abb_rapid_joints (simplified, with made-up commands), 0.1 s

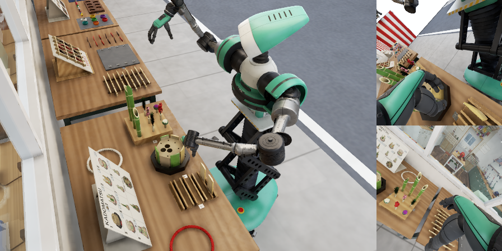R joints -3 72 63 110 83 -110 4, 323 -501 468, 0 0 -100, 100 0 0, 96, tips 15 -12 123, 21 106 124, 4 106 125, -13 107 122, -28 104 102. L joints 89 47 -100 100 121 -60 -73, 403 79 160, 0 -2 -100, 40 92 -2, 25, tips 15 -27 124, 24 -67 125, 6 -67 126, -10 -40 66, -21 -39 60. Torso joints 298. Base. Camera 846 971 1241, -31 -67 -67, -91 42 0
T_ROB_R: MoveAbsJ [-3.3,71.6,62.7,109.8,83.0,-109.9,3.6], v10, fine, tool0;
T_ROB_R: g_MoveTo 96.0;
T_ROB_R: Set_thumb [15.0,-12.0,123.1];
T_ROB_R: Set_index [21.1,105.7,124.2];
T_ROB_R: Set_middle [4.0,106.3,125.3];
T_ROB_R: Set_ring [-12.5,106.7,121.6];
T_ROB_R: Set_little [-28.1,104.4,102.2];
T_ROB_L: MoveAbsJ [88.7,46.9,-100.4,100.5,120.8,-60.3,-73.4], v10, fine, tool0;
T_ROB_L: g_MoveTo 25.5;
T_ROB_L: Set_thumb [14.7,-26.5,124.5];
T_ROB_L: Set_index [23.8,-67.2,125.4];
T_ROB_L: Set_middle [6.0,-66.9,125.5];
T_ROB_L: Set_ring [-9.8,-40.1,65.7];
T_ROB_L: Set_little [-21.3,-38.6,59.8];
Set_torso [297.5];
Set_base [0.0,0.0,0.0];

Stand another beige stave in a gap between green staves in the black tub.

T_ROB_R: MoveAbsJ [-3.4,71.3,62.6,110.0,82.9,-109.9,3.6], v20, fine, tool0;
T_ROB_L: MoveAbsJ [88.7,43.5,-100.4,94.9,123.6,-73.4,-91.4], v300, fine, tool0;
T_ROB_L: Set_thumb [14.8,-26.4,124.5];
T_ROB_L: Set_ring [-9.8,-40.1,65.3];
T_ROB_L: Set_little [-21.1,-38.6,59.9];
Set_torso [298.8];
Set_base [0.0,-0.2,0.0];
